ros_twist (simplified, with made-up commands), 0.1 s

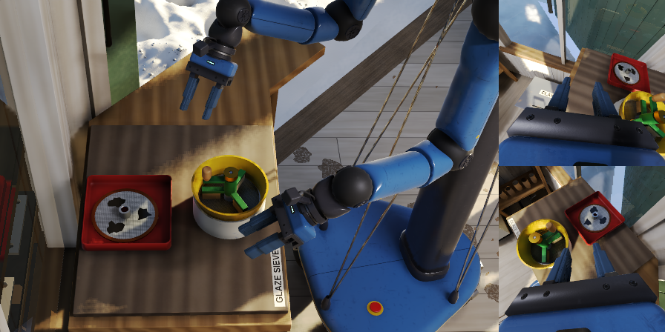R 591 6 213, 45 50 -74, 80 -59 8, 42. L 552 356 203, 84 0 -55, 0 -100 0, 43. Camera 831 1218 1507, -19 -61 -77, -97 23 6

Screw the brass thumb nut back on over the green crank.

right_twist: {linear: {x: 0.035, y: -0.097, z: 0.012}, angular: {x: 0.44, y: -0.15, z: -0.51}}
right_gripper: {position: 0.042}
left_twist: {linear: {x: 0.000, y: 0.000, z: 0.000}, angular: {x: 0.00, y: 0.00, z: 0.00}}
left_gripper: {position: 0.043}
